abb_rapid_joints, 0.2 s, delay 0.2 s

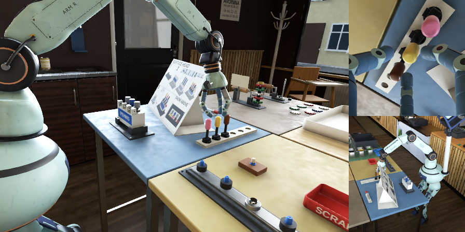R joints 15 35 84 -14 46 -89, 553 -202 121, 7 -23 -97, 12 97 -22, 40, tips 0 -27 146, 24 14 147, -24 14 147. Torso joints 256. Base. Camera -114 -675 378, 65 69 -33, 74 -67 4
MoveAbsJ [14.6,35.1,83.7,-13.7,46.1,-88.8], vmax, fine, tool0;
g_MoveTo 39.7;
Set_thumb [0.0,-27.4,146.3];
Set_index [24.2,14.3,146.7];
Set_middle [-24.3,13.9,146.6];
Set_torso [255.7];
Set_base [0.0,0.0,0.0];

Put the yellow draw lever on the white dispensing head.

MoveAbsJ [14.4,37.5,83.7,-14.4,44.0,-87.3], vmax, fine, tool0;
g_MoveTo 39.9;
Set_thumb [0.0,-27.4,145.5];
Set_index [24.1,14.4,146.8];
Set_middle [-24.4,14.0,146.6];
Set_base [0.1,0.0,0.0];
